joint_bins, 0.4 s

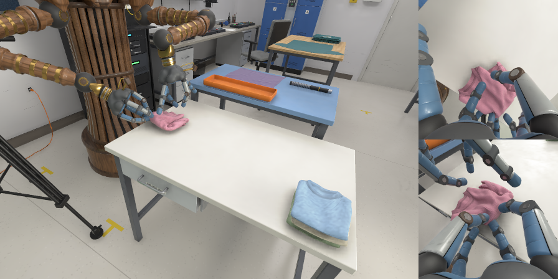R joints 56 86 -114 115 -130 14 -9, 718 -67 745, 48 70 -53, 27 -69 -67, 0, tips 0 -10 178, 45 0 179, 2 10 178, -48 0 179. L joints 29 93 -96 98 75 -84 -86, 754 80 784, 26 10 -96, 88 38 28, 22, tips 0 21 179, 146 0 158, 0 -21 179, -144 0 159. Torso joints 112. Base. Camera 1556 -417 1231, -62 54 -57, 63 78 6

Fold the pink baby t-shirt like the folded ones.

128 129 128 129 128 128 130 1 128 128 128 128 128 128 128 128 128 128 128 128 130 122 135 107 157 124 110 29 128 128 128 128 128 128 128 128 128 128 128 128 126 128 128 128
